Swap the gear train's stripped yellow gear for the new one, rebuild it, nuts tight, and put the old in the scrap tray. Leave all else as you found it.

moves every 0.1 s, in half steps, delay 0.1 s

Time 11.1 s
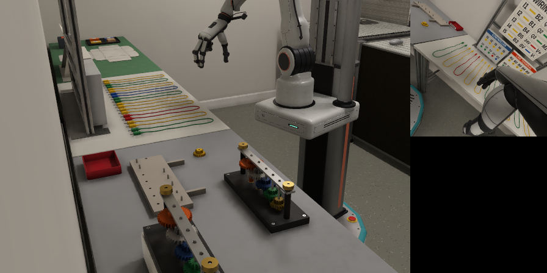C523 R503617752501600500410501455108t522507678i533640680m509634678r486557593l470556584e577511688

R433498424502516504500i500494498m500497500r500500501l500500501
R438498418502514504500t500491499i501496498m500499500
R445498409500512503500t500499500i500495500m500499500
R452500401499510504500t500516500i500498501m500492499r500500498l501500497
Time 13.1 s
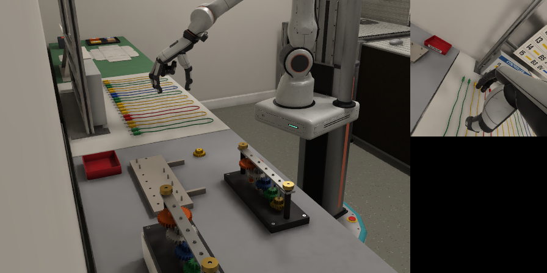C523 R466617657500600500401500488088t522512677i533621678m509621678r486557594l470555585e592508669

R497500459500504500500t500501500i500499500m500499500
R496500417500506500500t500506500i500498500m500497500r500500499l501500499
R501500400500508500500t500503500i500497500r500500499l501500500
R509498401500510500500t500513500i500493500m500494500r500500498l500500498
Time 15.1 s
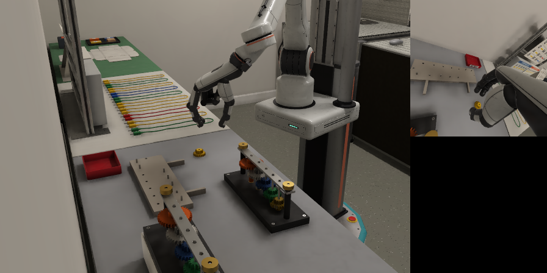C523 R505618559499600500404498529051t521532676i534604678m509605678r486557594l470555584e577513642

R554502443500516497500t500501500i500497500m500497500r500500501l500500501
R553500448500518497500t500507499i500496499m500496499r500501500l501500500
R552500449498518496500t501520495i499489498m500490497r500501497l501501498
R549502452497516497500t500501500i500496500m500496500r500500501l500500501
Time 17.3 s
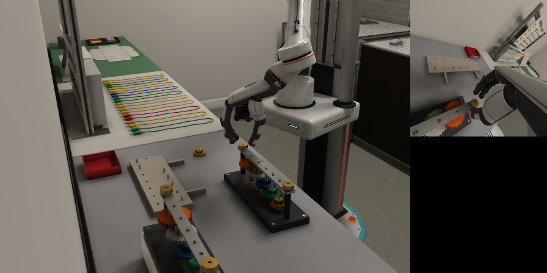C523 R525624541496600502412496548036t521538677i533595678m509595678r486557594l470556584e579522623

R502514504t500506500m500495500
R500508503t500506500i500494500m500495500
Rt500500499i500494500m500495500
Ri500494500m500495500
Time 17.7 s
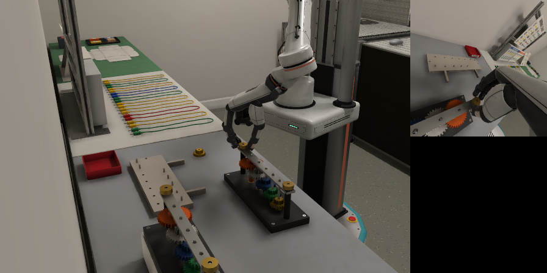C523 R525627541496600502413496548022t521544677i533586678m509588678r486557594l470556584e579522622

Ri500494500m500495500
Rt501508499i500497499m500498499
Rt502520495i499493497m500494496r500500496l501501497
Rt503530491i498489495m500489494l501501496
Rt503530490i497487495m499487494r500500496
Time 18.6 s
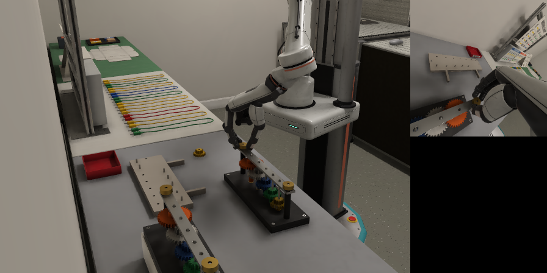C523 R525627541496600502409496540017t522546676i533583678m508585677r486557586l470557578e579520625

R501498506500446500500
R501498506500450500500t502529490r499501496l500501497
R501498506499460502500
R501498506499478502500r499501497l500501497
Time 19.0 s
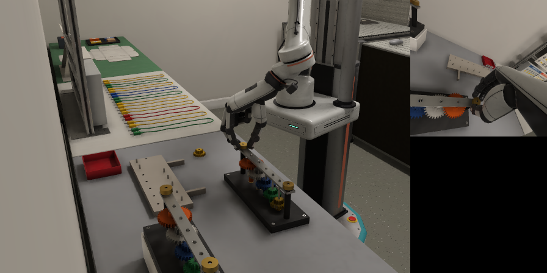C523 R525627541496600501400496505017t522546676i534583678m508585677r486559582l469559574e581515635

hold
Rm500487494r500502499
hold
R499498504500496500500
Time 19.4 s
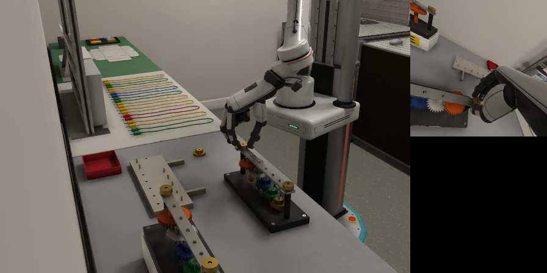C523 R525627541495600500400495499017t522546676i534583678m509585677r486560580l469560572e581515636

R499498504500480500500
R499498504500464500500
R499498504498458499500
R499500504498462499500t501522493i498489496m499490496
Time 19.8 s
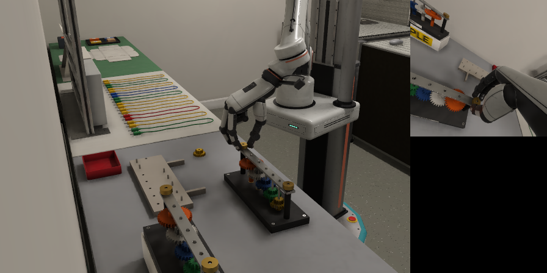C523 R525627541496600500402496480017t522546676i534583678m509585677r486560580l469560572e581513640

R499500504499474502500t500508498i499496499m500497499
R499498504499488502500t500499500i500501500m500501500
Rt500499500i500501500m500501500
R499500504t500499500i500502500m500502500
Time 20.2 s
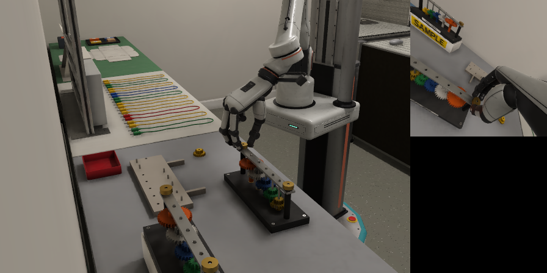C523 R525627542495600499407495464021t522544677i534585678m509587678r486560580l469560572e582512645

Rt500498500i500502500m500502500
Rt500495500i500507500m500505500r500499502l500499502
Rt500490500i500511500m500509500r500496504
Rt500494500r500498508l501497507
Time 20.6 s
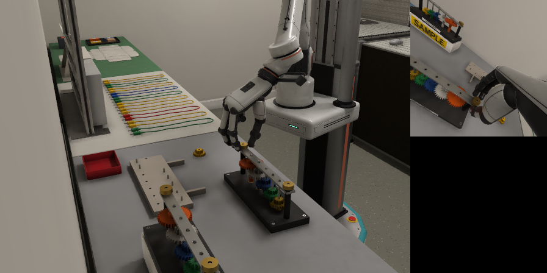C523 R525627542495600498407495464034t522538677i534593678m509593678r486558582l469559574e582512646

Rr500499506l501499504
Rr500500504l501498507
R494496501500500497500r500500503l501499506
R484492497502500494500r500500503l501498504
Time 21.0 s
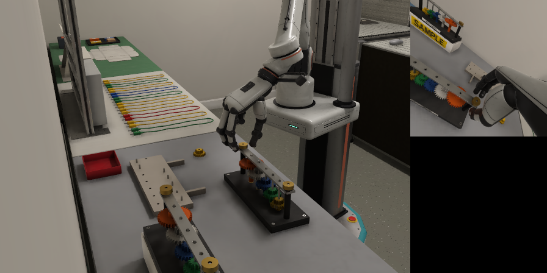C523 R524627542496600498407496464041t522535677i534597678m509597678r486557589l470556582e582512645

R476492501504500493500r500500503l500500502
R473494511r500500503l500500501
R469496516t499502500r500500503
R466496511t499505499
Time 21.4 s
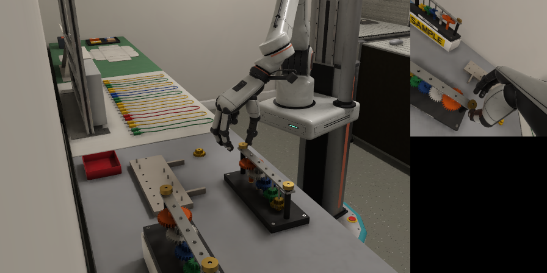C523 R519626543500600500407500464045t521531677i534597678m509597678r486557593l469555584e580512645

R465498495t500507499
R471498479t501508499
R483496468t504508499
R499496463t507507499
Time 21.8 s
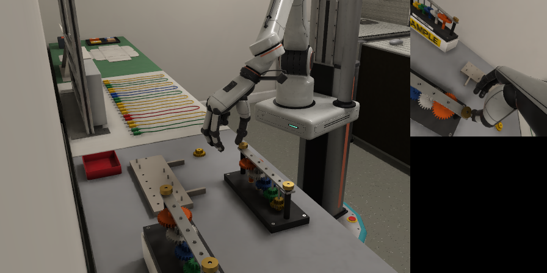C523 R513626540500600501407500464039t515537676i534597678m509597678r486557594l469555584e577513641

R518498466t509504500
R533496475t511499501
R538498495t507495501
R535500514t504492502
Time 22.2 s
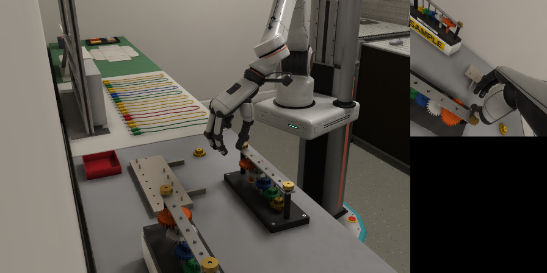C523 R518626535499600500407500464030t526546675i534597678m509597678r486557594l469555584e578514639

R525500526t500489502
R510498532t496489502
R499500536t493491501
R488502537t491494501
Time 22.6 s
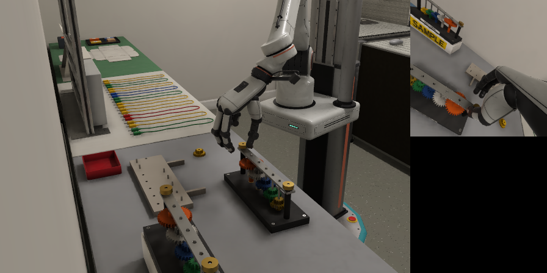C523 R521626540499600500407499464044t529532677i534597678m509597678r486557594l469555584e580512643

R477500528t490500500
R469498513t493504499
R467498496t497506499
R471498482t500507499
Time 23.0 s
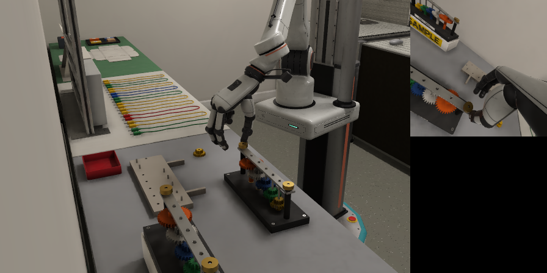C523 R515626543500600500407500464046t516530677i534597678m509597678r486557594l469555584e579512644

R483496470t502506499
R501496464t505506500
R518496466t508504500
R533496475t513501501
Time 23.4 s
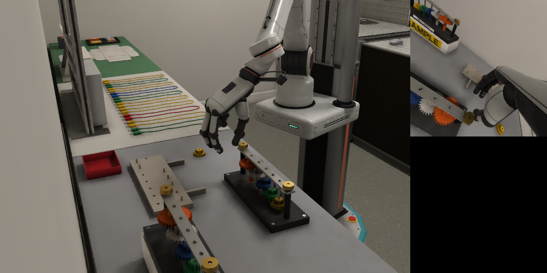C523 R514626537500600501407500464032t512543674i534597678m509597678r486557594l469555584e577514639

R542496490t514494502
R540500512t508491502
R527504527t504487503
R511502534t498489502
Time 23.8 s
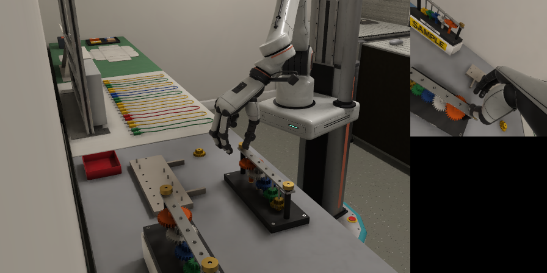C523 R521626537499600500407499464037t530539676i534597678m509597678r486557594l469555584e579513641

R496500536t494492501
R488498534t493497500
R478498526t492501500
R470498514t493505499
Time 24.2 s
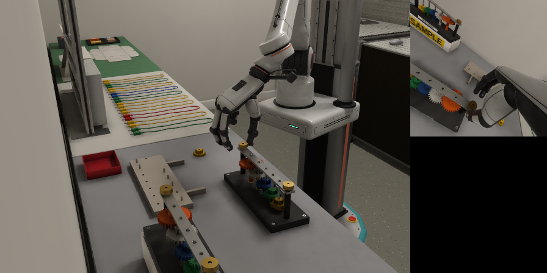C523 R519626543500600500407500464049t523527678i534597678m509597678r486557594l469555584e580512645

R466498498t496508499
R472498480t499509499
R484496469t502509499
R501498464t505506499
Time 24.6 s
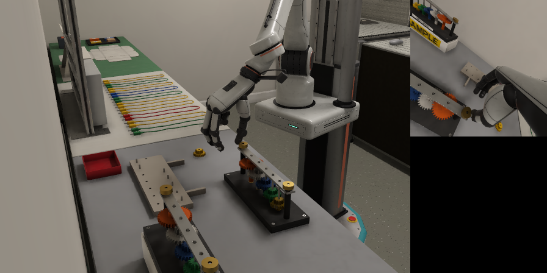C523 R513626540500600501407500464040t514535676i534597678m509597678r486557594l469555584e577513641

R518498468t508504500
R533496475t512500501
R539496493t509494502
R535500514t505491502
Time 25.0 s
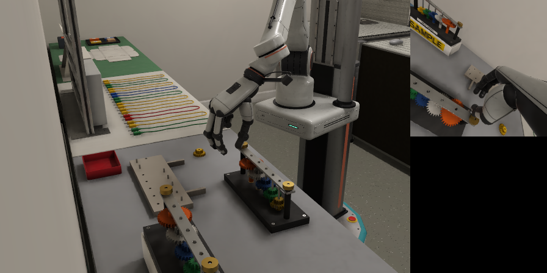C523 R518626534499600500407499464030t524546675i534597678m509597678r486557594l469555584e578514639

R527500527t501488502
R512500533t497489502
R509502533t494490501
R518502528t492494501
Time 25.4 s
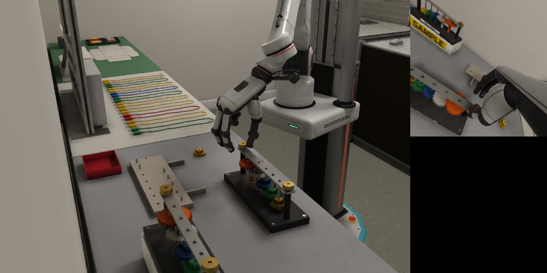C523 R521625539499600500407499464042t529534677i534597678m509597678r486557594l469555584e580513642

R523500519t492499500
R515500510t497503500
R505500504t500505499
hold
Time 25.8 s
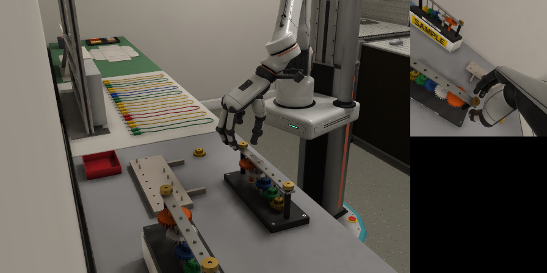C523 R525626542499600500407499464043t521533677i534597678m509597678r486557594l469555584e581512646

hold
R491498498t500501500
R480498496
R472498506
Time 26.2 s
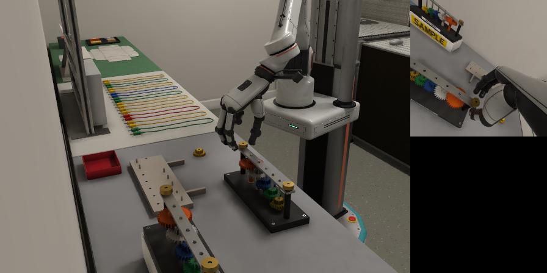C523 R523626541500600500407500464040t521536677i534597678m509597678r486557594l469555584e581512645

R472496516
R467496515
R463498504t499506499
R466498488t501508499
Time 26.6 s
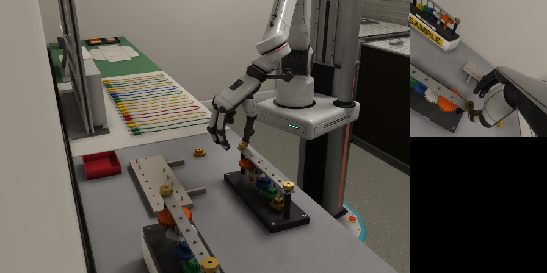C523 R516626543500600500407500464046t518530677i534597678m509597678r486557594l469555584e579512645

R476496473t503509499
R494496464t506509499
R510496462t508506499
R527498470t510501500
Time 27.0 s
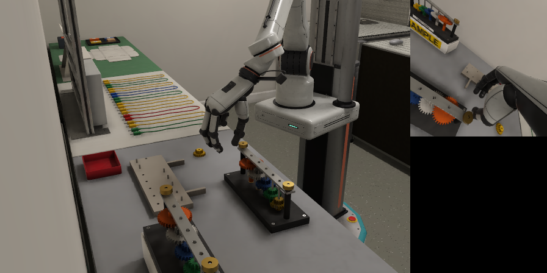C523 R513626537500600501407500464032t519543675i534597678m509597678r486557594l469555584e577514639

R537498486t507496501
R536498506t504493502
R531498523t501490502
R519500531t499490502
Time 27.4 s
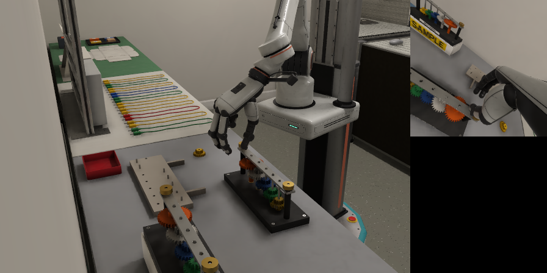C523 R521625536499600500407499464034t529542676i534597678m509597678r486557594l469555584e579513641

R502500535t495491502
R489498535t493493501
R480500530t492498500
R471498520t492503499
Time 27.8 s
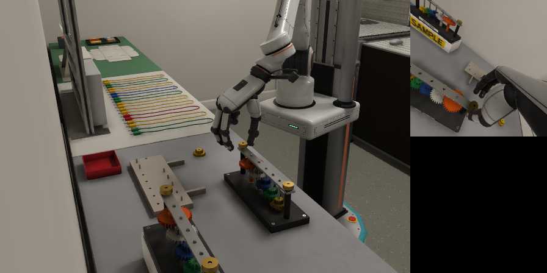C523 R520626542500600500407500464048t524528678i534597678m509597678r486557594l469555584e580512645

R465498505t494506499
R467498486t498507499
R478498474500500500500t501507499
R492496465t505508499
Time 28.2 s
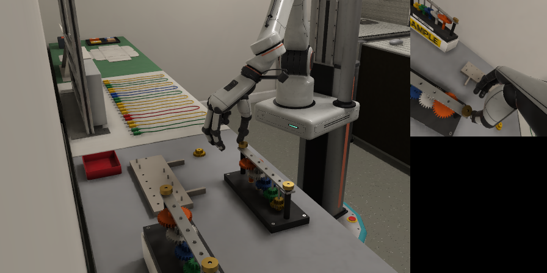C523 R513626541500600501407500464044t513532676i534597678m509597678r486557594l469555584e578513642

R509496464t508507500
R527496470t512503501
R538496482t514497502
R540498505t508492502
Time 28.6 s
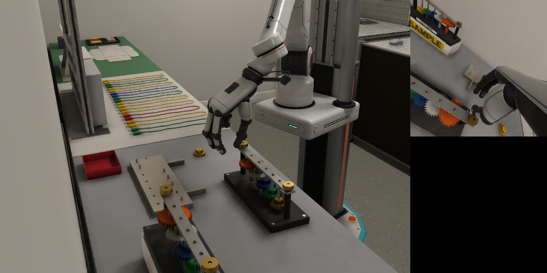C523 R516625535500600500407500464031t522545675i534597678m509597678r486557594l469555584e577514639

R531500523t502492501
R514498530t499494501
R499498533t497496500
R489498532t496498500
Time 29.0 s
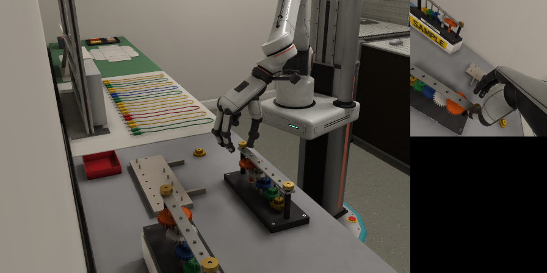C523 R521625539500600500407499464044t527532677i534597678m509597678r486557594l469555584e580512643

R482500529t495501500
R470498517t495504499
R465498502t497506499
R467498486t499508499
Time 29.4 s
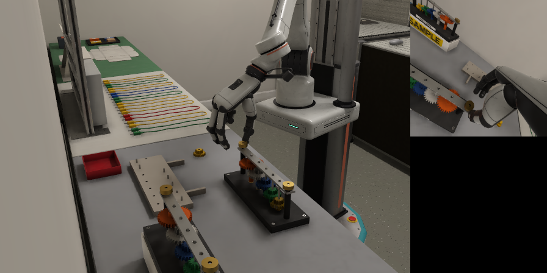C523 R516626543500600500407500464045t518530677i534597678m509597678r486557594l469555584e579512645

R478498474t502508499
R494496464t505507500
R509498464t506503500
R526498472t508498501
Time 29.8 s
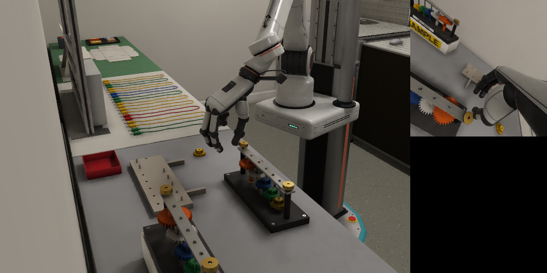C523 R514625536500600500407500464034t519542676i534597678m509597678r486557594l469555584e577514639

R536500488t504495501
R536498506t502493501
R529498521t500493501
R514498530t498494501
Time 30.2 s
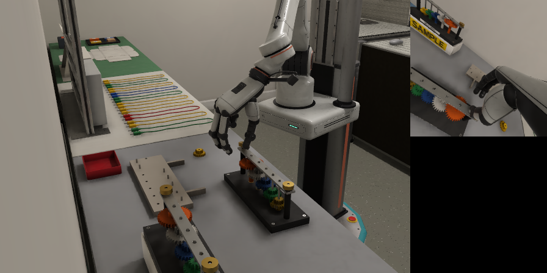C523 R521625536499600500407500464039t525537676i534597678m509597678r486557594l469555584e579513641

R503500534
R511500527t496499500
R522500518
R518498510t498502500
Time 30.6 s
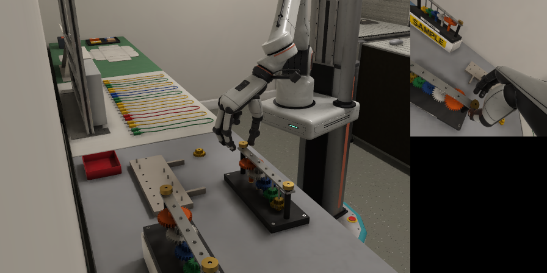C523 R524626541500600500407499464043t522533677i534597678m509597678r486557594l469555584e581512645

Rt500502500
hold
hold
R502500501t500506500i500494500m500495500
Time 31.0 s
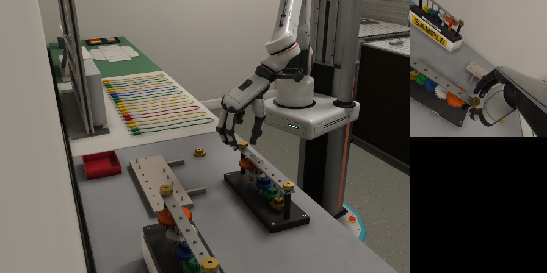C523 R525626542500600500407500464041t521535677i534597678m509597678r486557594l469555584e581512646

hold
R502500501500498500500t500506500i500494500m500495500
Rt500506500i500494500m500495500
Rt500505500i500494500m500495500
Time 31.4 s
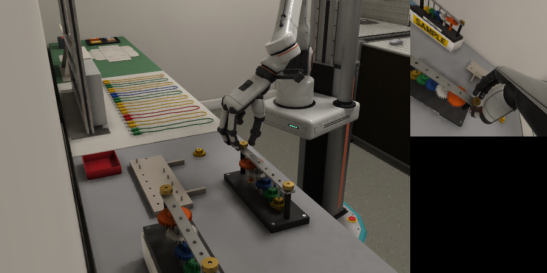C523 R525626542500600500407500463026t522543677i534589678m509590678r486557594l469555584e581512646

Rt500505500i500494500m500495500
Rt500506500i500494500m500499500
Rt500502499i500498499m500499499
Rt500508497i499497498m500496498r500500498l501500499
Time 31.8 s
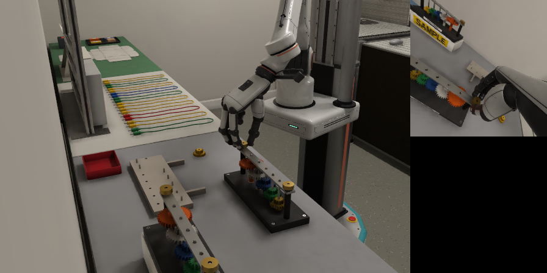C523 R525626542500600500407500463020t521546678i534585679m509588678r486557594l469555584e581512646

Rt501512496i498495498m500494498r500500496l501501496
Rr500500496
Rt501510497r500500496l501501496
Ri499494498r500500496l501501497
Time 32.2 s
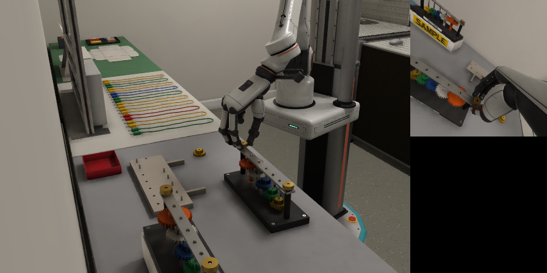C523 R525626542500600500407500463018t522547676i534585678m509587678r486557589l470556580e581512646

R499496502498502499500r500500496l501501497
R499490502r500501496l500501497
R500482503r500501496l500501497
R500478503
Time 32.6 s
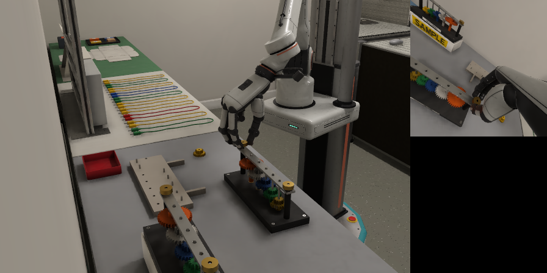C523 R525625542500600500407500464018t522547676i534584678m509587678r486558585l470558576e581512646

R500480503r499501497l500501497
R500486503
Rr499502498
hold
